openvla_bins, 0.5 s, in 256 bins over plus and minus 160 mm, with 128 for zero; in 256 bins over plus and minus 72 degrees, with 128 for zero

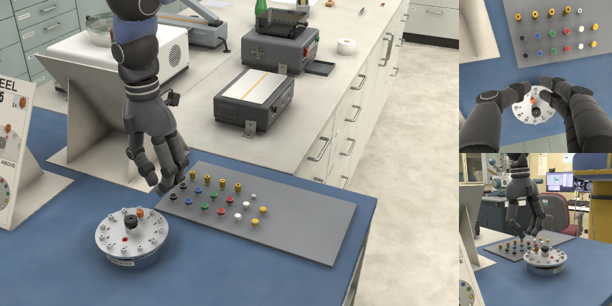R -138 51 925, 7 87 49, 78 25 -57, 15, tips 0 -19 177, 15 18 178, -15 18 178. Base. Camera 659, 0 -84 -55

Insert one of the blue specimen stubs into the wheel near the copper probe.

157 131 163 129 178 161 25 128 128 128 128 128 128 128 128 128 128 128 128
